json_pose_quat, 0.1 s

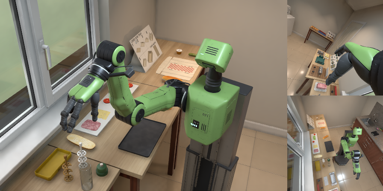R 649 -150 720, 28 0 -96, 96 1 28, 96, tips 15 -9 124, 24 102 125, 6 103 126, -10 40 66. Base. Camera 1126 398 1281, -69 -48 -55, -58 81 2
{"arm": {"position": [0.649, -0.150, 0.720], "rotation": [0.101, 0.697, 0.703, 0.102], "gripper": 0.096, "thumb": [0.015, -0.009, 0.124], "index": [0.024, 0.102, 0.125], "middle": [0.006, 0.103, 0.126], "ring": [-0.010, 0.040, 0.066]}, "base": [0.000, 0.000, 0.000]}

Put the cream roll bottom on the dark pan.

{"arm": {"position": [0.645, -0.182, 0.676], "rotation": [0.153, 0.701, 0.685, 0.126], "index": [0.024, 0.102, 0.126], "middle": [0.006, 0.102, 0.126], "ring": [-0.010, 0.040, 0.067]}}
